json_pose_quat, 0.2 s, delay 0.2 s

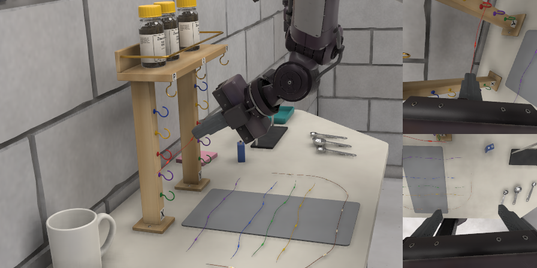R 418 -296 1107, 0 0 -100, 0 -100 0, 110. L 576 -70 1023, 86 -12 -49, -50 -7 -86, 0. Camera 301 915 1338, 26 -92 -30, -97 -25 -5
{"right": {"position": [0.418, -0.296, 1.107], "rotation": [0.001, -1.000, 0.000, 0.001], "gripper": 0.110}, "left": {"position": [0.576, -0.070, 1.023], "rotation": [0.305, -0.611, 0.609, -0.403], "gripper": 0.000}}

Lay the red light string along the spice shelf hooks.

{"right": {"rotation": [0.000, -1.000, 0.000, 0.000]}, "left": {"position": [0.579, -0.069, 1.024], "rotation": [0.310, -0.612, 0.608, -0.399]}}
